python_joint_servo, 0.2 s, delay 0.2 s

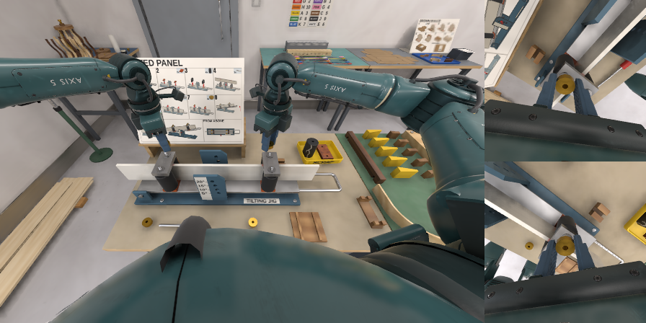R joints 87 48 -83 107 -91 94 -154, 444 -196 205, 1 1 -100, 56 -83 0, 29. L joints 106 24 -111 81 -74 78 153, 527 116 205, 1 0 -100, -98 -19 -1, 29. Torso joints 423. Base. Head -15 49. Camera 105 -20 548, 64 -17 -75, -26 -97 0
right.servo_j([1.510, 0.832, -1.444, 1.874, -1.590, 1.649, -2.694])
right.gripper.move(0.029)
left.servo_j([1.843, 0.420, -1.939, 1.416, -1.286, 1.363, 2.679])
left.gripper.move(0.029)
torso.move(0.423)
base.move(0.000, 0.000, 0.000)
head.move(-0.260, 0.851)

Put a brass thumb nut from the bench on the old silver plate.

right.servo_j([1.476, 0.861, -1.459, 1.907, -1.620, 1.617, -2.690])
right.gripper.move(0.025)
left.servo_j([1.817, 0.450, -1.957, 1.440, -1.313, 1.331, 2.673])
left.gripper.move(0.025)
